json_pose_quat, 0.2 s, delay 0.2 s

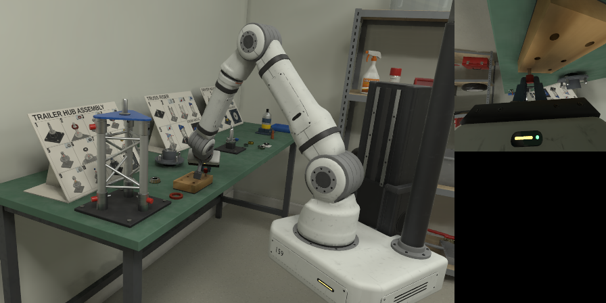R 89 -579 63, -46 -62 -64, 80 -60 0, 14. Base. Camera 764 584 490, -53 -81 -26, -84 53 7
{"arm": {"position": [0.089, -0.579, 0.063], "rotation": [0.191, 0.809, 0.407, -0.378], "gripper": 0.014}, "base": [0.000, 0.000, 0.000]}

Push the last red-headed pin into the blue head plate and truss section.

{"arm": {"position": [0.089, -0.579, 0.103], "gripper": 0.000}}
